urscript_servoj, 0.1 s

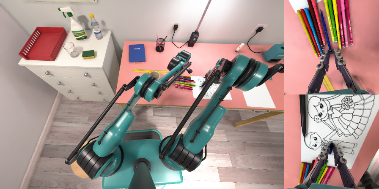R joints 38 52 141 0 90 59, 493 -539 22, -1 0 -100, -99 12 0, 15. L joints -42 73 115 0 90 -64, 578 -316 20, 0 0 -100, -96 28 0, 15. Torso joints 119. Camera 38 -9 855, 44 -3 -90, -7 -100 0
servoj([0.6605, 0.9049, 2.4608, -0.0048, 1.5693, 1.0327]) # right
rq_move(222) # right
servoj([-0.7350, 1.2774, 2.0121, -0.0020, 1.5683, -1.1149]) # left
rq_move(221) # left
set_torso([0.119])

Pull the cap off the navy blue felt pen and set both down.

servoj([0.6605, 0.8991, 2.4564, -0.0045, 1.5690, 1.0327]) # right
rq_move(205) # right
servoj([-0.7355, 1.2745, 2.0085, -0.0020, 1.5682, -1.1144]) # left
